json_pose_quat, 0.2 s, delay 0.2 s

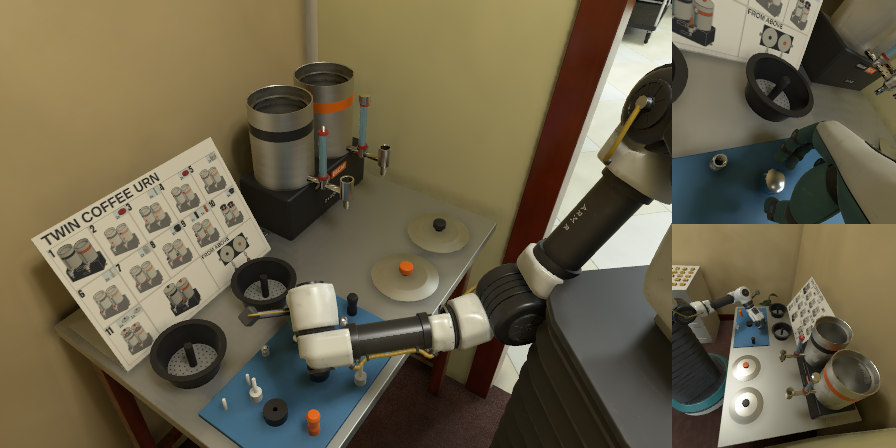R 464 -331 42, 0 0 -100, 6 -100 0, 40, tips 15 19 125, 24 74 125, 6 74 125, -10 40 66, -22 39 59. Base. Camera 474 291 833, -10 -76 -64, -99 12 1
{"arm": {"position": [0.464, -0.331, 0.042], "rotation": [0.000, 1.000, 0.028, 0.000], "gripper": 0.040, "thumb": [0.015, 0.019, 0.125], "index": [0.024, 0.074, 0.125], "middle": [0.006, 0.074, 0.125], "ring": [-0.010, 0.040, 0.066], "little": [-0.022, 0.039, 0.059]}, "base": [0.000, 0.000, 0.000]}

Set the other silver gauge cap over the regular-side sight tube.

{"arm": {"position": [0.464, -0.332, 0.030], "gripper": 0.039, "little": [-0.021, 0.040, 0.059]}}
